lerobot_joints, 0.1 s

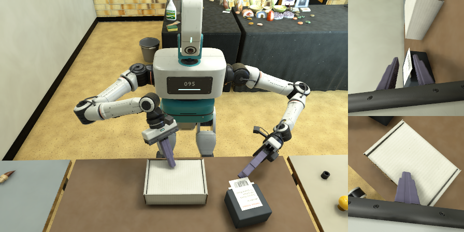R joints 84 40 -65 121 -104 88 41, 466 -76 88, 40 30 -86, 59 -81 0, 0. L joints 11 75 -23 120 -48 14 -135, 515 196 91, 67 -73 -15, -30 -8 -95, 38. Torso joints 202. Base. Camera 982 -48 827, -73 -2 -68, -2 100 -1
{"right_j1.pos": 83.6, "right_j2.pos": 40.1, "right_j3.pos": -65.5, "right_j4.pos": 120.9, "right_j5.pos": -104.2, "right_j6.pos": 87.7, "right_j7.pos": 41.4, "right_grip.pos": 0, "left_j1.pos": 11.5, "left_j2.pos": 75.2, "left_j3.pos": -22.6, "left_j4.pos": 120.2, "left_j5.pos": -47.9, "left_j6.pos": 14.1, "left_j7.pos": -135.2, "left_grip.pos": 30, "t1.pos": 202.4, "forward.pos": 0.0, "left.pos": 0.0, "turn_left.pos": 0.0}

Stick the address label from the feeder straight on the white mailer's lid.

{"right_j1.pos": 83.5, "right_j2.pos": 40.0, "right_j3.pos": -65.6, "right_j4.pos": 120.8, "right_j5.pos": -104.2, "right_j6.pos": 87.7, "right_j7.pos": 41.3, "right_grip.pos": 0, "left_j1.pos": 22.1, "left_j2.pos": 73.6, "left_j3.pos": -33.3, "left_j4.pos": 119.1, "left_j5.pos": -54.6, "left_j6.pos": 12.5, "left_j7.pos": -128.6, "left_grip.pos": 30, "t1.pos": 202.2, "forward.pos": 0.0, "left.pos": 0.0, "turn_left.pos": 0.0}
